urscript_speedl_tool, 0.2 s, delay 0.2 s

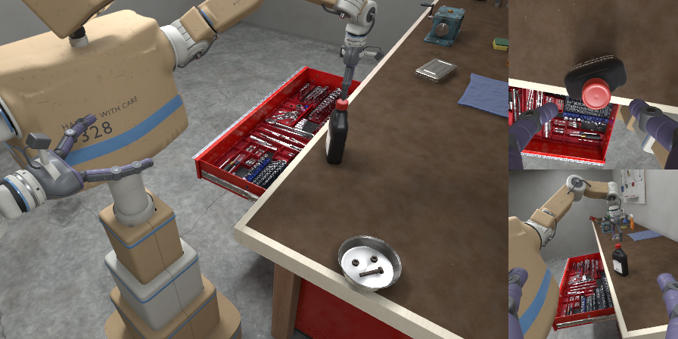R -248 388 507, 58 7 81, 78 22 -58, 126, tips 0 -74 146, 0 74 147. L 287 578 1021, 0 100 0, -35 0 -94, 71, tips 0 44 146, 0 -43 147. Camera 849, -1 67 74, 100 1 0

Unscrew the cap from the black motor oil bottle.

speedl(in_tool([0.000, 0.000, 0.000, 0.00, 0.00, 0.00]), a=5) # right
rq_move(0) # right
set_thumb([0.000, 0.000, 0.000]) # right
set_index([0.000, 0.000, 0.000]) # right
speedl(in_tool([-0.002, 0.001, 0.066, 0.02, 0.03, 0.49]), a=5) # left
rq_move(143) # left
set_thumb([0.000, -0.023, 0.000]) # left
set_index([0.000, 0.017, 0.000]) # left
